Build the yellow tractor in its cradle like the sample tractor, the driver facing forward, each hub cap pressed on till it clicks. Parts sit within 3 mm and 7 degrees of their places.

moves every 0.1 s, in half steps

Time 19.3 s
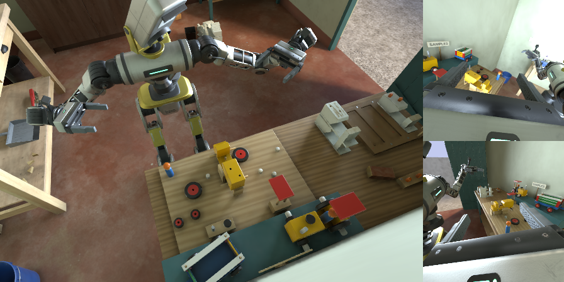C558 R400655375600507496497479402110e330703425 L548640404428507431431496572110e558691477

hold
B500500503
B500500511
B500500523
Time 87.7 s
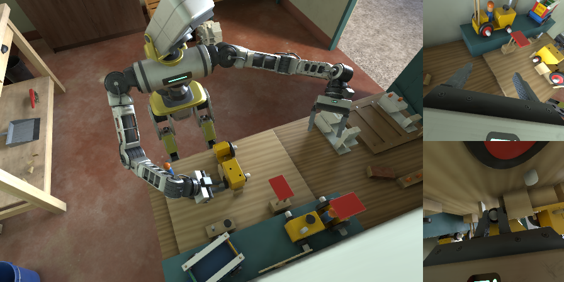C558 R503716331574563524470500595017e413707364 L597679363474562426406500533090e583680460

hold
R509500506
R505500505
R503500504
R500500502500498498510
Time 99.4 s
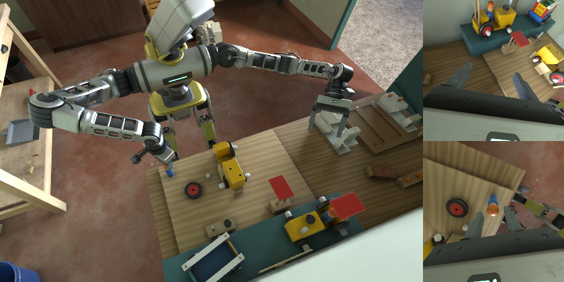C558 R449705352500600500423500564044e382622357 L597679363474562426406500533090e583680460

R500534500e506516489
R500526500e507508493
R502514500
R500506500
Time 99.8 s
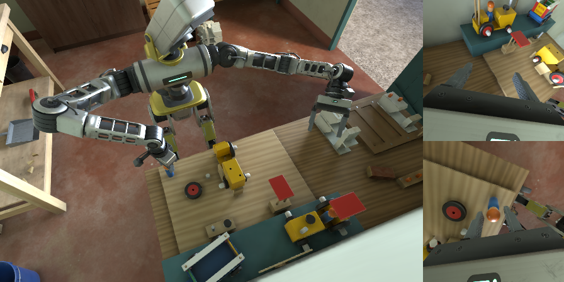C558 R449709352500600499423500564044e383624355 L597680363474562426406500533090e583680460

R500502500
hold
R500500500500500500472
hold
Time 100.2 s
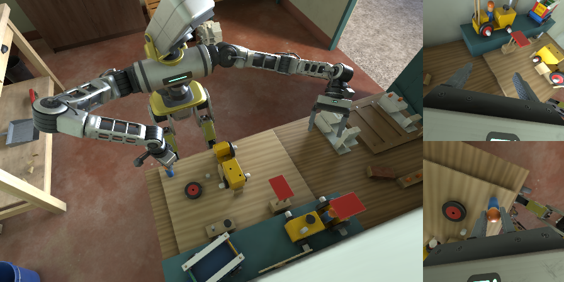C558 R449710352500600499423500564027e383624355 L597680363474562426406500533090e583680460

hold
hold
hold
hold
R502492498500496500500
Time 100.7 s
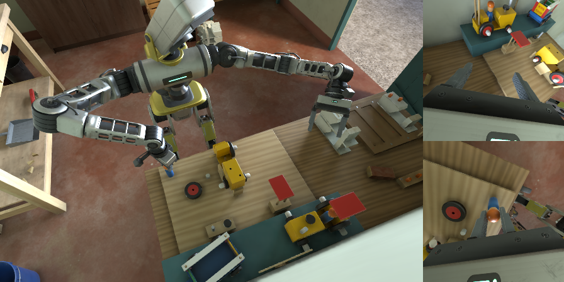C558 R449710352500600499423500564027e383624355 L597680363474562426406500533090e583680460

R506480497500492500500
R515466493500480500500
R526458489500462500500
R540452486500442500500
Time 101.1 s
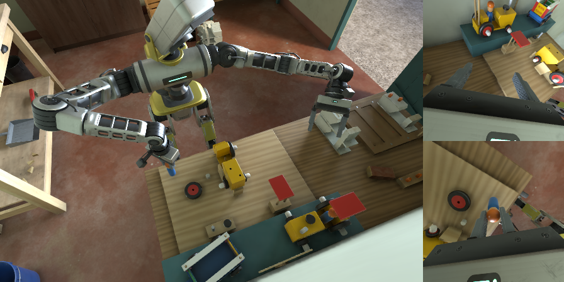C558 R453702350500600499411500546027e384623355 L597680363474562426406500533090e583680460

R552450486500426500500
R561452489500418500500
R566454492500414500500e555494490
R568456495500412500500e560494493
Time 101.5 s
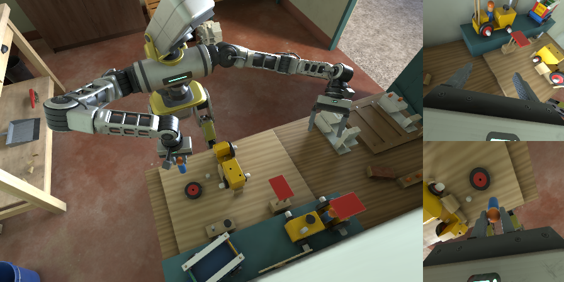C558 R467691347500600500401500485027e394622353 L597680363474562426406500533090e583680460

R571458499500412500500
R571460501500412500500
R572462503500412498500
R572464507500414498500
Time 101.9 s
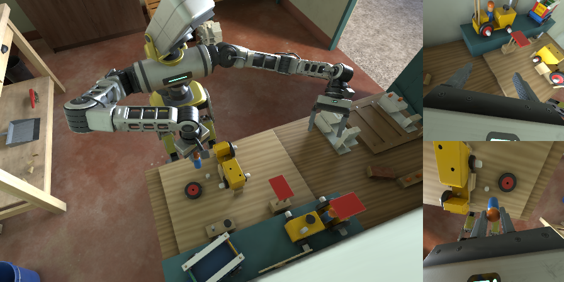C558 R483682348500600500432500427027e409623351 L597680363474562426406500533090e583680460

R573466509500414500500
R574472513500412500500
R574478517500412498500e572504513
R570490524498412498500
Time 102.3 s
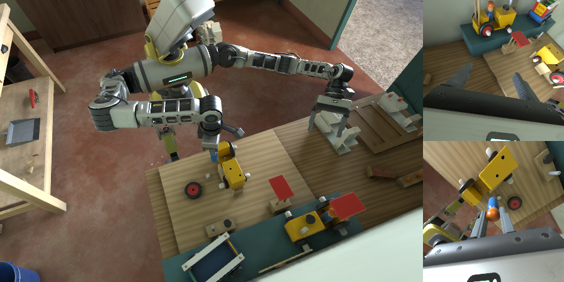C558 R499676351500600500492500400027e425624353 L597680363474562426406500533090e583680460

R562502529498412498500
R548522530500416500500
R530540529500422500500
R513546526500438500500
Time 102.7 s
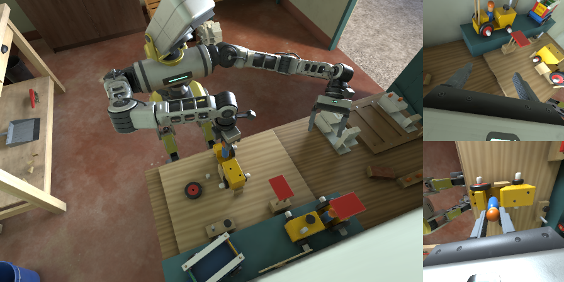C558 R508682358500600500551499414027e435629354 L597680363474562426406500533090e583680460

R501544518500456500500
R498534511500474500500
R499520504500490500500
R500508500
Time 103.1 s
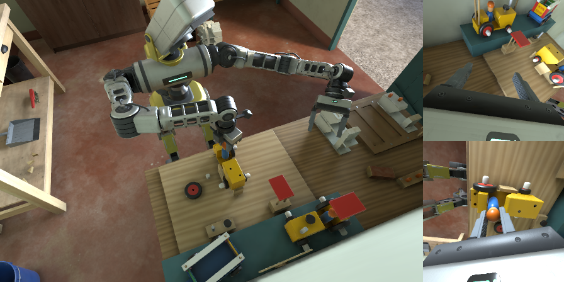C558 R508689360500600499564499423027e436633353 L597680363474562426406500533090e583680460

hold
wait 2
R500500498
R499500496
R499502496
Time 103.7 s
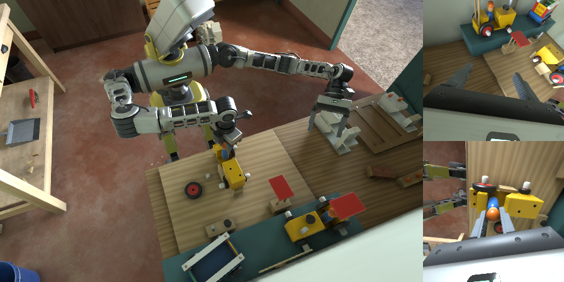C558 R508689359500600499564499423027e436633353 L597680363474562426406500533090e583680460

R500504498
R500506498
R500510500
R500510500
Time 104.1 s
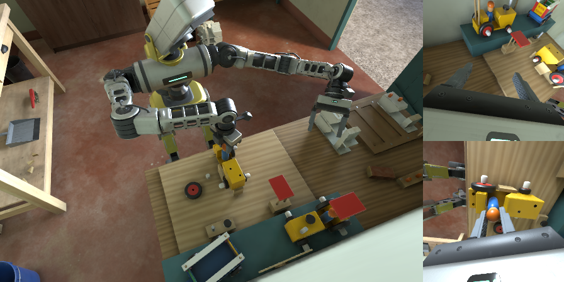C558 R508690359500600499564499423027e436634353 L597680363474562426406500533090e583680460

R500510500
R500510500
R500512500
R500512500
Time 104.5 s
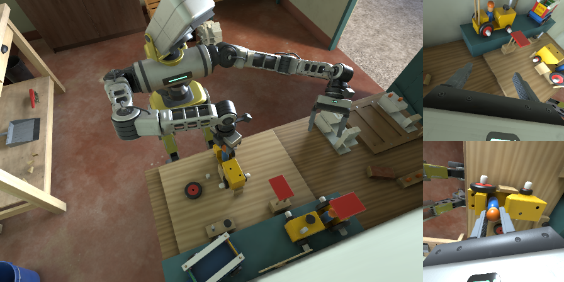C558 R508693359500600499564499423027e436635352 L597680363474562426406500533090e583680460

R500510500
R500510500
R500510500
R500508500
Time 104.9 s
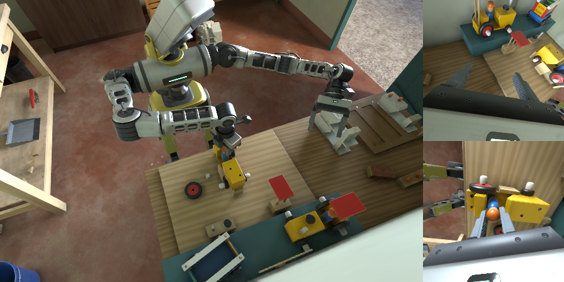C558 R508695359500600499564499423027e436636352 L597680363474562426406500533090e583680460

hold
hold
R500502500
R500500500500498500512 L500500500
hold
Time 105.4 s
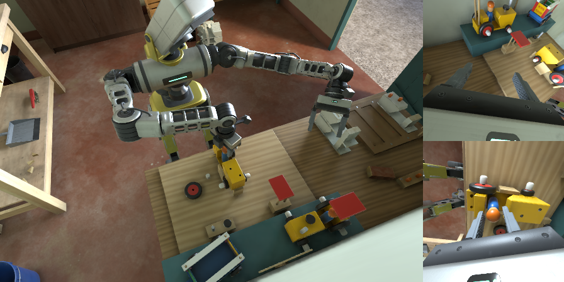C558 R508695359500600500565499424039e436636352 L597680363474562426406500533090e583680460

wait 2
R500498500
R500490500
R498480500498502500500
R493466497498506498500
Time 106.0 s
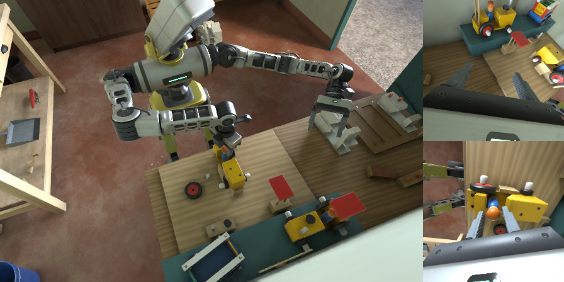C558 R508693359500600499564499423039e436635352 L597679363474562426406500533090e583680460

R488456492499512494500
R474458482496522489500
R459472475495534485518
R443496466496544478500
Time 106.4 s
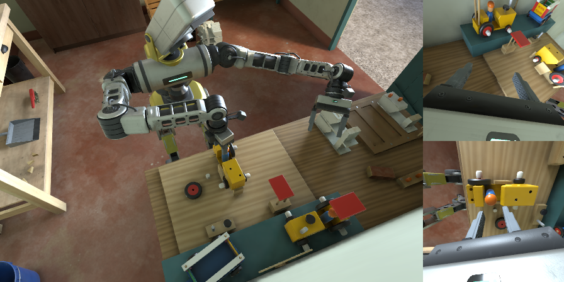C558 R502684355508600495550492414053e426631350 L597679363474562426406500533090e583680460

R433520458495550472521e390500480
R431536456496552470500
R433542458500552469514
R437550457502552469500
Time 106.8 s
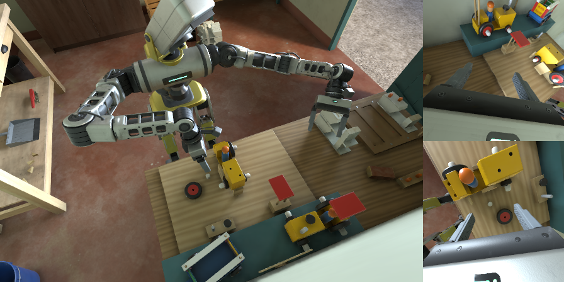C558 R487691346526595486511483402088e401633347 L597679363474562426406500533090e583680460

R441556458504550469500
R446560459508548466500
R452564462510548466500
R465564468509542470500
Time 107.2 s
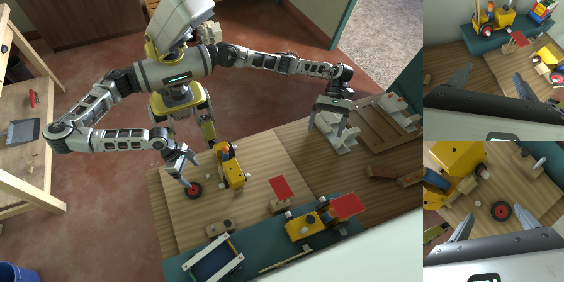C558 R475704337543587478470491405088e380645349 L597679363474562426406500533090e583680460

R479558473508532476500
R491544483505520485500e481528506
R498530490502512491500
R501514496
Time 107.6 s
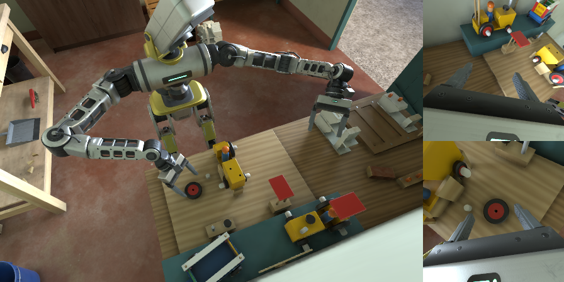C558 R472714333551582473453500412088e374653351 L597679363474562426406500533090e583679461

R500506498
R500500498500500500500
hold
R500500500
R504510499
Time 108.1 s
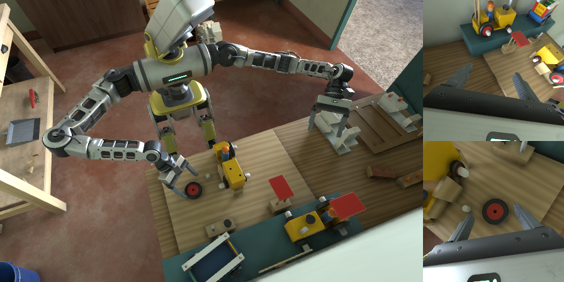C558 R472715333551582473453500412088e374653351 L597680363474562426406500533090e583679461

R506520497
R509532494
R511538492
R511536494
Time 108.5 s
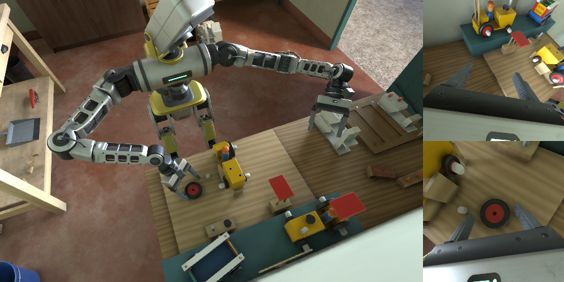C558 R474721331551582473453500412088e377657350 L597679363474562426406500533090e583679461

R507528495
R504516497
R502506500
hold
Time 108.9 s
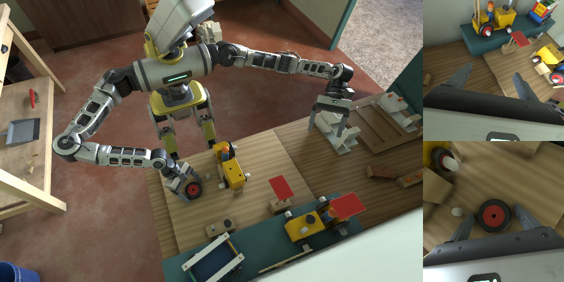C558 R475725331551582473453500412088e378659349 L597679363474562426406500533090e583679461

hold
R500500500500500500472
hold
hold
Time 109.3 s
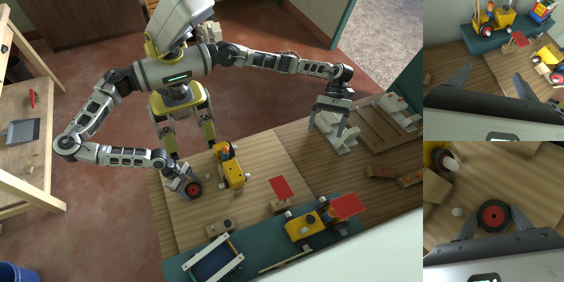C558 R475725331551582473453500412070e379659349 L597679363474562426406500533090e583679461

hold
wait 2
R498492500500502498500
R496482503504504497500
R493474507513512492500
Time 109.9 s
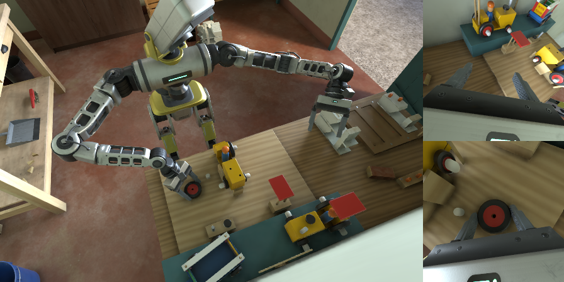C558 R475724331551582473451502413070e378659349 L597679363474562426406500533090e583679461

R494470513522522486500e477488508
R498472521533534480500
R501474526544544475500
R504480530554550474500
